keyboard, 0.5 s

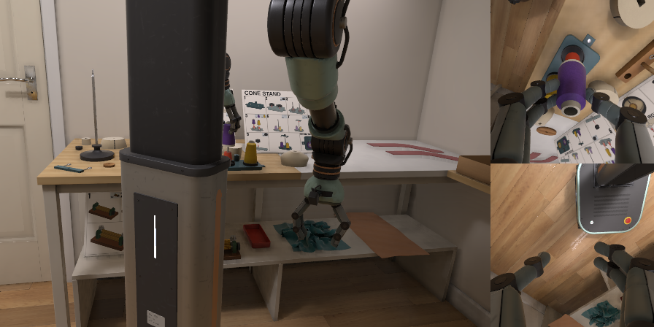R 193 384 777, 0 100 0, -89 0 45, 59, tips 0 -39 145, 12 38 146, -12 38 146. L -48 238 1318, 19 96 18, -69 0 73, 31, tips 0 24 145, 12 -24 146, -12 -23 146. Base. Camera 1151, 2 27 96, 100 -6 0

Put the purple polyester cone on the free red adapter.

L> f46 x15
